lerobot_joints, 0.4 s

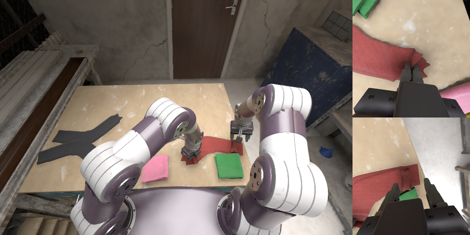R joints 14 12 52 84 -24 32 18, 414 -327 911, -1 -22 -98, -20 -95 22, 60. L joints -43 33 40 84 0 23 -94, 346 -74 836, 0 0 -100, -69 73 0, 7. Torso joints 724. Base. Head 0 52. Camera 17 -2 1593, 62 0 -79, 0 -100 0
{"right_j1.pos": 14.0, "right_j2.pos": 12.1, "right_j3.pos": 52.0, "right_j4.pos": 83.5, "right_j5.pos": -24.2, "right_j6.pos": 31.8, "right_j7.pos": 18.3, "right_grip.pos": 64, "left_j1.pos": -42.6, "left_j2.pos": 32.5, "left_j3.pos": 40.2, "left_j4.pos": 83.8, "left_j5.pos": 0.1, "left_j6.pos": 23.4, "left_j7.pos": -94.2, "left_grip.pos": 8, "t1.pos": 723.7, "forward.pos": 0.0, "left.pos": 0.0, "turn_left.pos": 0.0, "pan.pos": 0.0, "tilt.pos": 51.9}

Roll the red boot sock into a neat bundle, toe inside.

{"right_j1.pos": 14.0, "right_j2.pos": 12.0, "right_j3.pos": 52.0, "right_j4.pos": 83.6, "right_j5.pos": -24.2, "right_j6.pos": 31.8, "right_j7.pos": 18.3, "right_grip.pos": 64, "left_j1.pos": -42.9, "left_j2.pos": 31.9, "left_j3.pos": 39.2, "left_j4.pos": 83.5, "left_j5.pos": 0.2, "left_j6.pos": 25.4, "left_j7.pos": -93.9, "left_grip.pos": 7, "t1.pos": 723.6, "forward.pos": 0.0, "left.pos": 0.0, "turn_left.pos": 0.0, "pan.pos": -0.1, "tilt.pos": 51.9}
